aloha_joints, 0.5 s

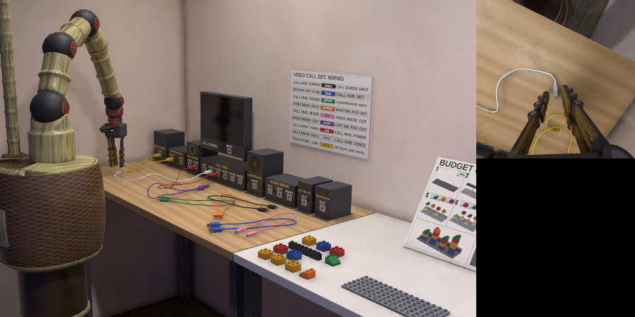R joints -36 25 31 91 -1 30 16, 492 335 865, 2 0 -100, -36 93 -1, 29. Torso joints 252. Base. Camera -859 -1937 1451, 66 72 -21, 74 -68 0
[-0.633, 0.440, 0.547, 1.597, -0.023, 0.532, 0.281, 0.22, 0.252, 0.000, 0.000, 0.000]

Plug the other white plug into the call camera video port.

[-0.627, 0.472, 0.567, 1.585, -0.002, 0.485, 0.287, 0.17, 0.252, 0.000, 0.000, 0.000]
